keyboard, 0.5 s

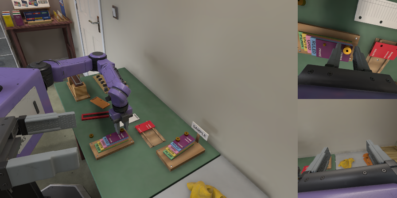R -112 219 198, 94 7 35, 35 -20 -91, 94. L -102 648 646, 0 100 0, 83 0 55, 33. Base. Camera 708, 2 59 81, 100 -4 0

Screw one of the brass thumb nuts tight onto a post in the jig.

L> e23 x21
